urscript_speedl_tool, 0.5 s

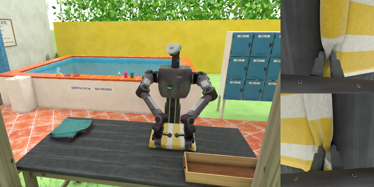R 135 875 1245, 5 94 33, -15 33 -93, 12. L 351 874 1215, 5 95 32, 15 -32 93, 11. Base. Camera 898, 0 34 94, 100 1 0

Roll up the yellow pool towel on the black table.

speedl(in_tool([0.002, 0.002, -0.011, 0.00, 0.00, 0.00]), a=5) # right
rq_move(233) # right
speedl(in_tool([0.001, -0.004, -0.011, -0.01, 0.01, 0.01]), a=5) # left
rq_move(234) # left
set_base([0.000, 0.000, 0.000])
